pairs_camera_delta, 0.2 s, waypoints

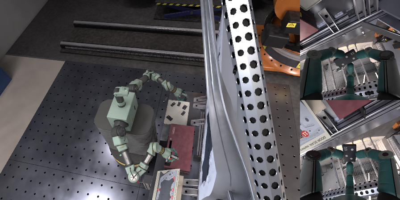R 226 492 1866, 80 46 38, 58 -74 -32, 31, tips 0 -26 133, 20 12 133, -19 10 132. L 362 -25 2196, 80 46 39, 16 -78 60, 32, tips 0 24 131, 21 -11 133, -22 -11 133. Base. Camera 2492, -9 -56 -83

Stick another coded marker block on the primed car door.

R: position x=+1 y=+0 z=+1 rotation rx=-0.2 ry=-0.1 rz=+0.1 grip=-15 thumb thumb_x=+0 thumb_y=+3 thumb_z=-1 index index_x=-3 index_y=-3 index_z=-1 middle middle_x=+0 middle_y=-1 middle_z=+0 | L: position x=+1 y=+0 z=+1 rotation rx=-0.1 ry=+0.0 rz=+0.1 grip=-15 thumb thumb_x=+0 thumb_y=-1 thumb_z=+0 index index_x=-5 index_y=+2 index_z=-2 middle middle_x=+4 middle_y=+1 middle_z=-2 | base forward=+0 left=-28 turn_left=-0.1
